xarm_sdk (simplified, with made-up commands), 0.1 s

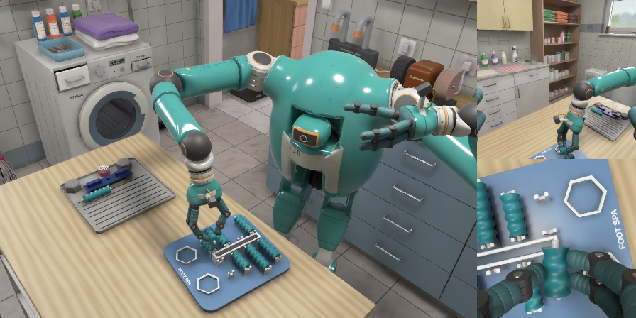R 549 -113 99, 14 25 -96, 79 -61 -4, 19, tips 0 -18 145, 12 17 146, -12 18 146. L 444 175 453, 46 -88 -7, -89 -46 -3, 126, tips 0 75 145, 12 -74 147, -12 -74 147. Base. Camera 1205 297 855, -73 -38 -56, -47 88 3
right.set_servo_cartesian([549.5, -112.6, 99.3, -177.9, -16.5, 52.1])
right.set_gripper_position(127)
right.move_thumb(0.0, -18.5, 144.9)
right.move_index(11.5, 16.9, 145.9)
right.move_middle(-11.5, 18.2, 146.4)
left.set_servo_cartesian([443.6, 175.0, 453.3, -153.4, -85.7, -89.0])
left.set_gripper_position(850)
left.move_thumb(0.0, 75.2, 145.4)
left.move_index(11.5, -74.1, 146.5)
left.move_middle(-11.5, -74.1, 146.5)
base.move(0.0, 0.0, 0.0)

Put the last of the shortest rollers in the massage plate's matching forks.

right.set_servo_cartesian([564.5, -71.0, 97.6, -176.1, -18.6, 59.3])
right.set_gripper_position(28)
right.move_thumb(0.0, -3.3, 138.7)
right.move_index(11.5, 6.0, 141.8)
right.move_middle(-11.5, 6.2, 142.2)
left.set_servo_cartesian([443.5, 175.4, 453.3, -153.3, -85.7, -89.3])
base.move(0.0, -0.2, 0.0)
